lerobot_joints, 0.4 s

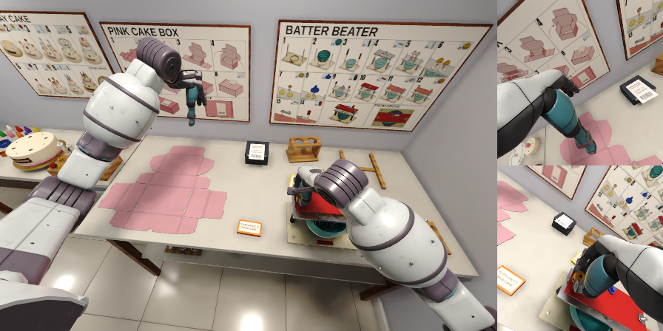R joints 26 37 -35 135 19 -96 46, 498 -124 195, 0 1 -100, 100 6 0, 19, tips 21 37 153, 34 77 154, 9 78 154. L joints 53 39 -26 103 39 -92 28, 742 287 348, 0 0 -100, -100 0 0, 119, tips 21 13 152, 30 -130 154, 6 -130 154. Torso joints 568. Base. Camera 106 10 748, 68 8 -73, 12 -99 0
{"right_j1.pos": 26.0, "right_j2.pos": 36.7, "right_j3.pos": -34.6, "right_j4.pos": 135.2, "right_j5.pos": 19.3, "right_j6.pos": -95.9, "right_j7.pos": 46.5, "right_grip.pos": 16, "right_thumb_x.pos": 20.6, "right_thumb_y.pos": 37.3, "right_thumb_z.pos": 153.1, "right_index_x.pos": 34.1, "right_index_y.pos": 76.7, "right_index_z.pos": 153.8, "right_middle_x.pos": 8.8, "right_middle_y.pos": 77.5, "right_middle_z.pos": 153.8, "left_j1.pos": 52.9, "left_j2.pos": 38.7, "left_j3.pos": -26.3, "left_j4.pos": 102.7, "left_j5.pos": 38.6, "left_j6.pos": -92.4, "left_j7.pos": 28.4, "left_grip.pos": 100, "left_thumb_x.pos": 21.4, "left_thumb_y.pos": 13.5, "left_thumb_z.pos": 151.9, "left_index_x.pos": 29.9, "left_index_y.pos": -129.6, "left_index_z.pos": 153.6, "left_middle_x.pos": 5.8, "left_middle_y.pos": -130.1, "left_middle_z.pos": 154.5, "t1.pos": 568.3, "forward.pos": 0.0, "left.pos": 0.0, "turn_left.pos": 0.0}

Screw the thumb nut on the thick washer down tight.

{"right_j1.pos": 26.5, "right_j2.pos": 38.7, "right_j3.pos": -34.8, "right_j4.pos": 134.9, "right_j5.pos": 22.7, "right_j6.pos": -92.0, "right_j7.pos": 41.5, "right_grip.pos": 19, "right_thumb_x.pos": 21.3, "right_thumb_y.pos": 36.2, "right_thumb_z.pos": 153.3, "right_index_x.pos": 34.2, "right_index_y.pos": 77.8, "right_index_z.pos": 153.8, "right_middle_x.pos": 8.8, "right_middle_y.pos": 79.5, "right_middle_z.pos": 154.0, "left_j1.pos": 52.9, "left_j2.pos": 38.7, "left_j3.pos": -26.3, "left_j4.pos": 102.6, "left_j5.pos": 38.6, "left_j6.pos": -92.4, "left_j7.pos": 28.4, "left_grip.pos": 100, "left_thumb_x.pos": 21.3, "left_thumb_y.pos": 13.5, "left_thumb_z.pos": 151.9, "left_index_x.pos": 30.0, "left_index_y.pos": -129.5, "left_index_z.pos": 153.6, "left_middle_x.pos": 5.8, "left_middle_y.pos": -130.1, "left_middle_z.pos": 154.5, "t1.pos": 568.5, "forward.pos": 0.0, "left.pos": 0.1, "turn_left.pos": 0.0}
